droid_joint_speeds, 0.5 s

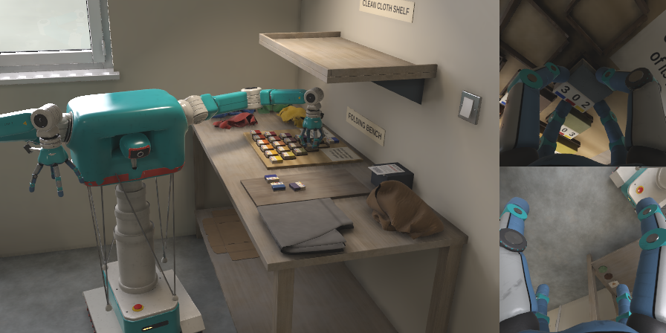R joints 87 81 -55 112 108 -102 -35, 419 -317 956, 0 1 -100, 0 100 1, 126, tips 0 -73 123, 72 0 123, 0 72 123, -72 0 123. L joints -44 79 57 76 -93 98 43, 174 768 844, 1 0 -100, 22 97 0, 41, tips 0 27 123, 27 0 123, 0 -27 123, -27 0 123. Torso joints 295. Base. Camera 1997 -448 1623, -83 41 -38, 44 90 1

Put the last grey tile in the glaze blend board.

[0.00, 0.00, 0.00, 0.00, 0.00, 0.00, 0.00, 0.00, 0.000, 0.000, 0.000, 0.000, 0.000, 0.000, 0.000, 0.000, 0.000, 0.000, 0.000, 0.000, 0.01, -0.01, -0.03, 0.01, 0.00, -0.03, 0.00, 0.79, 0.000, 0.005, 0.002, 0.007, 0.000, 0.003, 0.000, -0.008, 0.005, -0.007, 0.000, 0.003, 0.000, 0.000, 0.000, 0.000]
